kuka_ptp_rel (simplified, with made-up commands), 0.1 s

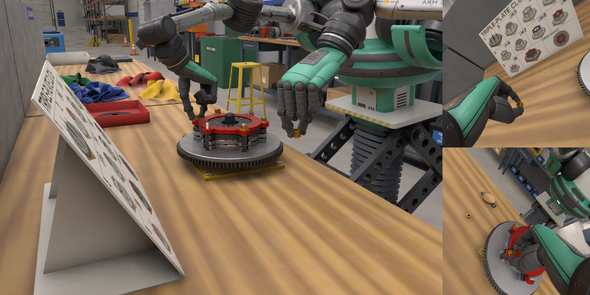R joints 107 -5 -118 37 132 -115 -159, 517 -41 120, -1 1 -100, -95 -31 0, 6, tips 15 31 125, 16 61 126, 7 43 74, -10 41 66, -22 39 60. L joints 126 86 -113 134 63 -73 63, 446 289 160, 0 -1 -100, -98 -18 1, 1, tips 17 -36 124, 17 -59 125, 7 -45 62, -11 -43 56, -22 -42 50. Torso joints 230. Base. Camera 796 820 342, -35 -88 -32, -93 37 -1

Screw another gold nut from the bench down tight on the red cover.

R: PTP_REL {A1 -0.14, A2 -0.19, A3 0.08, A4 -0.54, A5 0.10, A6 -0.09, A7 0.32}
R: GRIP(0.0)
R: SET_thumb({thumb_x -0.1, thumb_y 1.5, thumb_z 0.0})
R: SET_index({index_x 1.0, index_y -2.4, index_z 0.2})
L: PTP_REL {A1 0.01, A2 0.05, A3 0.01, A4 0.03, A5 0.00, A6 -0.01, A7 -0.02}
L: GRIP(0.0)
